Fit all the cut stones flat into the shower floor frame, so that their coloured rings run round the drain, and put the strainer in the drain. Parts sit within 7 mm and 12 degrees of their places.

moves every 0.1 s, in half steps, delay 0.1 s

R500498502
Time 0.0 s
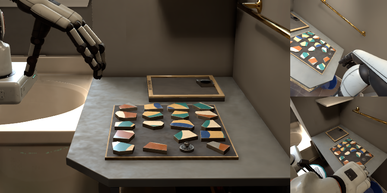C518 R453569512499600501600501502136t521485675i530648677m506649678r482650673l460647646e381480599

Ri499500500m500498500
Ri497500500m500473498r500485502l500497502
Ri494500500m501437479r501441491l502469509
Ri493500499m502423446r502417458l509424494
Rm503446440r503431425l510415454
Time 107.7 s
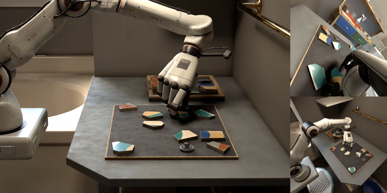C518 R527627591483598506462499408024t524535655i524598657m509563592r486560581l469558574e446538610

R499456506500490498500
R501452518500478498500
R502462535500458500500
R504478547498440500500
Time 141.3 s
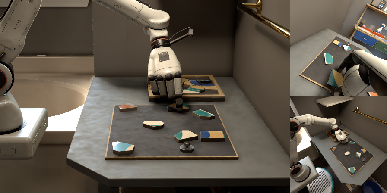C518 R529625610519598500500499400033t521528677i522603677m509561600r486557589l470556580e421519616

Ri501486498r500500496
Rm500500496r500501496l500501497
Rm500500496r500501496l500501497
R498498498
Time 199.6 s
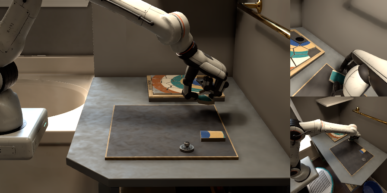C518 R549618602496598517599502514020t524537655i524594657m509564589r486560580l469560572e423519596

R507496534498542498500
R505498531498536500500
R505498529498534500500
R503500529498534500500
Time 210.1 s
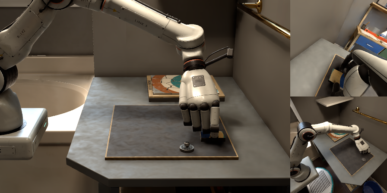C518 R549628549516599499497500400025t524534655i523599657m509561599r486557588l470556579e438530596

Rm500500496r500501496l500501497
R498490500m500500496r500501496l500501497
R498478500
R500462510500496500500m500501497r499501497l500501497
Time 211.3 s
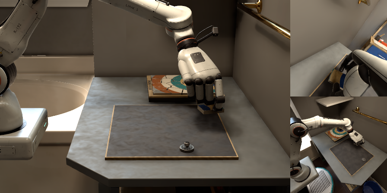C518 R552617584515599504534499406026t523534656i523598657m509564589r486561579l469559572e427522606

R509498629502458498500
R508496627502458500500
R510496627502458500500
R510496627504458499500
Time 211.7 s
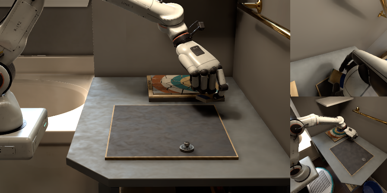C518 R554617611512599508562499421026t523534656i523598657m509564589r486561579l469559572e425521612

R510498627504458499500
R510496625502458498500
R510496625502458500500
R509496629504458501500
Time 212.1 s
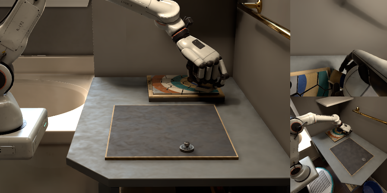C518 R556617640509599512583499444026t523534656i523598657m509564589r486561579l469559572e426522618

R510498627504458499500
R510498625504458499500
R512496628504458499500
R511498619502462498500
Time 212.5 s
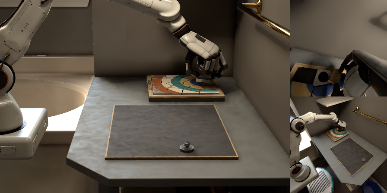C518 R558618667503599514596501473026t523534656i523598657m509564589r486561579l469559572e431527625

R508504603502466498500
R506510576504474499500
R504514547504484499500
R502512525504492499500
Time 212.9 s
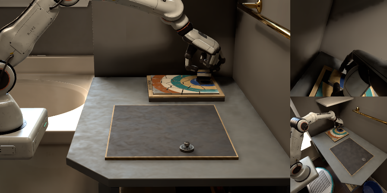C518 R560620688500599514600501495026t523534656i523599657m509564589r486561579l469559572e436533631

hold
R500498498
hold
hold
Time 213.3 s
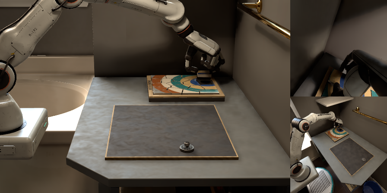C518 R560621690500599516600500497026t523534656i523599657m509564589r486561579l469559572e436534631

hold
hold
R499496496
hold
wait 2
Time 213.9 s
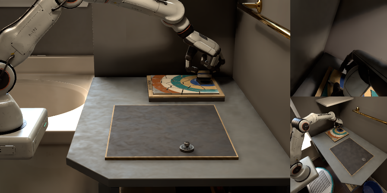C518 R560621690500599516600500497026t523534656i523598657m509564589r486561579l469559572e436534631

R498502500
R498508500502500500500
R498514498
R499512496
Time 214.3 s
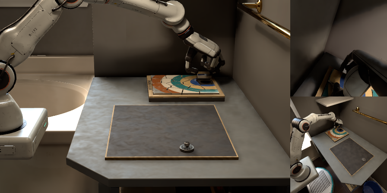C518 R560623690500599517600501497026t523534656i523599657m509564589r486561579l469559572e437534631

R498508498
R498504500
hold
hold
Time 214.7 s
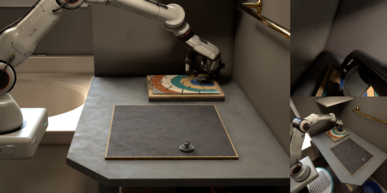C518 R560625690500599517600501497026t523534656i523599657m509564589r486561579l469559572e437535631

hold
Rt500508497i501492497
Rt499500500i500499500
Rt500499500i500501500
Rt500498500i500502500
R498498498t500498500i500503500
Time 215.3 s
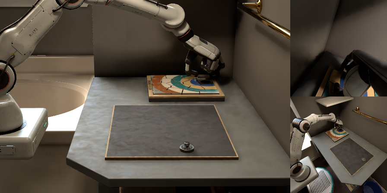C518 R560625690500599517600501497027t523533656i523599657m509564589r486561579l469559572e437534631

Rm500498507r500498506l501498505
Rt500500499i500500499m500497510r500498505l500498505
Rm500497511r500496506l501497508
Rm500500508r500497505
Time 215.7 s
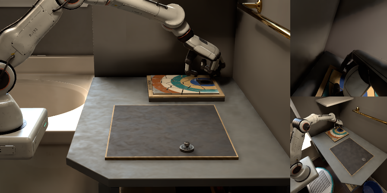C518 R560625690500599517600501497028t523532655i523601657m509562597r486559584l469557577e437535631

Rm500501505r500497505l501499506
Rm500501504r500500503l500500503
Rr500500503l500500503
hold
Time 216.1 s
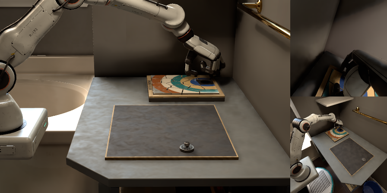C518 R560625690500599517600501497028t523532655i523600656m509562604r486556590l469555583e437535631

R498484498r500501502
R498462498r500501502
R498448498
R498448498
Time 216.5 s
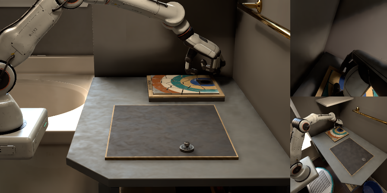C518 R560620690500599517600500497028t523532655i523600656m509562605r486557593l469555584e436533630

R498462500
hold
hold
R498498498
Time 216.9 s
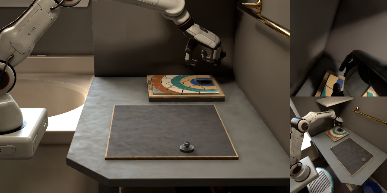C518 R560614690500599517600501497028t523532655i523600656m509562605r486557593l469555584e435533630

hold
hold
Ri500500501
Rt501497505i499505507
Rt501485516i497520518
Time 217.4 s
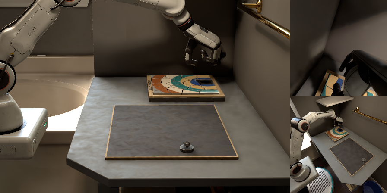C518 R560614690500599517600501497029t523531656i523602659m509562605r486557593l469555584e435533630

Rt501469521i498537519
Rt499462514i500535511
Rt498470504i501524501
hold
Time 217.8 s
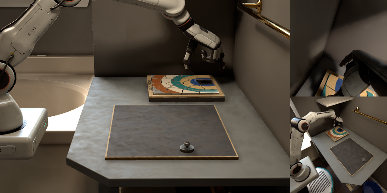C518 R560614690500599517600501497091t523491676i521644677m509562605r486557593l469555584e435533630

Ri500504499
Rt499497500
hold
hold
R495498481500496500500t500511501i500488502
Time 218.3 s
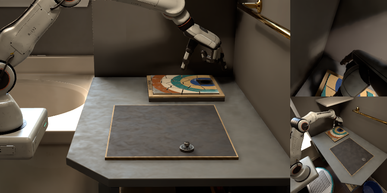C518 R560614690500599517600501497100t521484675i521648676m509562605r486557593l469555584e435533630

R491498458500492500500i500482502
R486498427500486500500t500512501i500484501
R482498400500480500500t500511500i500488500
R477498381500474500500t500513500i500488500
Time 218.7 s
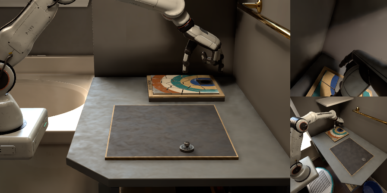C518 R558614679499599516600501505077t522497677i521630678m509562605r486557593l469555584e431527622

R474496372498472500500t500512500i500488500
R475496368498472500500t500512500i500488500
R474498364496472501500t500511500i500488500
R474498364496470501500t500510500i500488500
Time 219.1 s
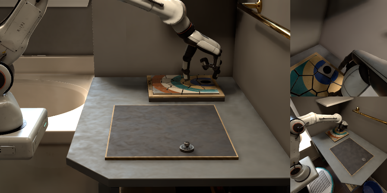C518 R553614652497599514597500526053t522513677i521614678m509562605r486557593l469555584e426521610

R473498366496470501500t500510500i500488500
R474498362494470499500t500510500i500488500
R472500364494470499500t500510500i500488500
R472498364496470499500t500510500i500488500
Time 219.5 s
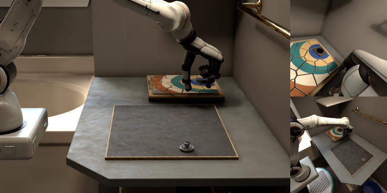C518 R547614623496599509588499547033t521526677i522599678m509562605r486557593l469555584e424520600

R473498366496470499500t500511500i500494500
R471500366494470499500t500511500i500496500
R472500364494470499500t500507500
R472500364494472499500t500503499i501493498m500500499r500500499l501500499
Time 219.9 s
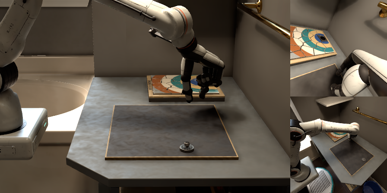C518 R542614594497600505576499565016t522539677i522590678m509562605r486557593l469555584e426522589

R471500366496472501500t500501500i500499500m499500501r500500501l501500500
R472500364496470501500t500501500i500498500
R472500364496470499500t501509498i501493498m500500498r500501498l500500498
R471500366498470500500t500501500i500501500m501500500r499500500l500500501
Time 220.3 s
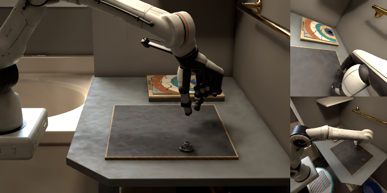C518 R536614565499600502560499580012t522541677i522587678m509562606r486557594l470555584e431529576

R471500366498470502500t499501501m500500501l500500501
R475504380498474502500t499498501
R480508401498480502500
R485510431497486504500
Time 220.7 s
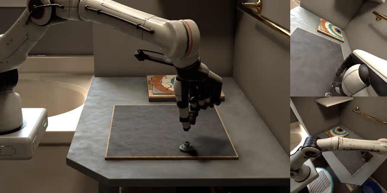C518 R531614538501600501542498591010t521544677i522588678m509562606r485557594l470555585e437542562

R489512458499490504500
R493508479
hold
hold
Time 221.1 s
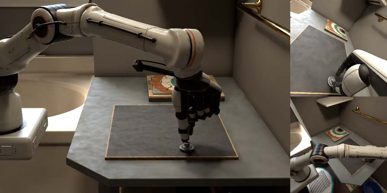C518 R529616529500600501537499593010t521544676i522588678m509562606r485557594l470555585e439549558

hold
hold
hold
R497500504
hold
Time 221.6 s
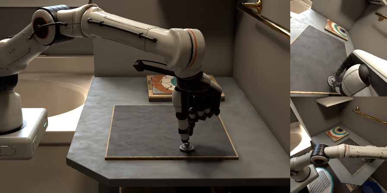C518 R529616529499600501537499593010t521544676i522588678m509562606r485557594l470555585e440549558

R499498504
hold
hold
hold
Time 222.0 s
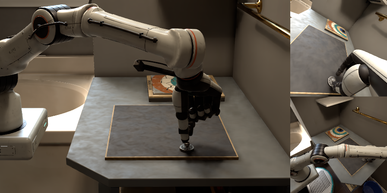C518 R529616530499600501537499593010t521544676i522588678m509562606r485557594l470555585e440549558

R498508502498502500500
R498518502
R498522502
R498520500
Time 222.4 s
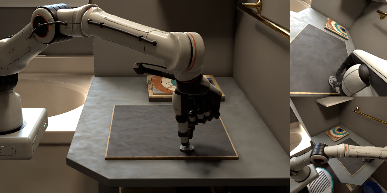C518 R529620530499600500537500593010t521544676i522588678m509562606r485557594l470555585e439548558

R498512500
R498506502
hold
hold
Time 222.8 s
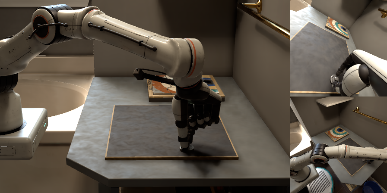C518 R529622530499600500537500593010t521544676i522588678m509562606r485557594l470555585e440548558

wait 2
Rt500503500i500498500
Rt500505500i500496500
Rt500505500i500496500
Rt500505500i500495500
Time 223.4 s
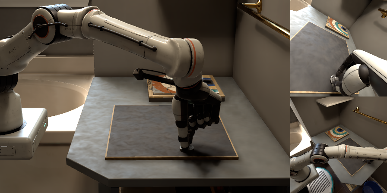C518 R529622530499600500537500593004t522548677i522585678m509562606r485557594l470555585e439548558

Rt500504500i500495500
Rt500504500i501495500
Rt500502499i501497499m500500499l500500499
Rt500506497i501493497m500500496r500501497l501501497
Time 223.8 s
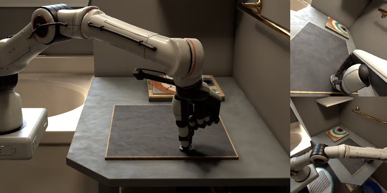C518 R529622530499600500537500593001t522550677i523582679m509562606r485557594l469555585e439548558

Rt501511496i501490496m500499495r500500496l501501496
Rm500500495r500500496l501501496
Rm500500495r500500496l501501496
Rm500500496r500501496
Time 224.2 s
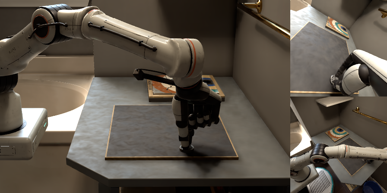C518 R529622530499600500537500593000t522551676i523581678m509562600r486557589l470557580e439548558

Rm500500496r500501496l501501497
Rm500500496r500501496l500501497
hold
R498496502m500500496r500501496l500501497
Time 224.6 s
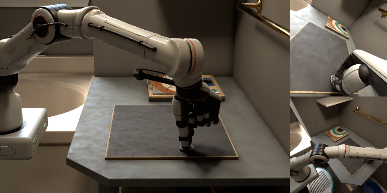C518 R529622530499600500537500593000t522551676i523581678m509563595r486558584l469558576e439548558

R498484502
R499470504m500500496r500501497l500501497
R503460519m500501496r500502498
R506460539
